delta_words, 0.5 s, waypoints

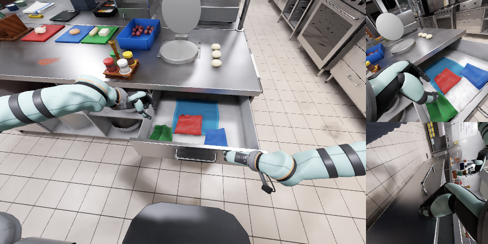R 172 540 211, 3 87 48, -97 -9 21, 0, tips 14 33 105, 15 42 105, 5 37 58. L -120 394 321, 41 91 -12, -28 -1 -96, 18, tips 13 -18 104, 13 -61 105, 6 -36 63. Base. Head 6 46. Camera 1326, -1 82 57, 100 2 0

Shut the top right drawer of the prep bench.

R right 4 up 1 away 35 tipaway 4t501519492i502485492m500500500 L right 0 open 1t500501500i499500500m500500500 B500500500 E501500
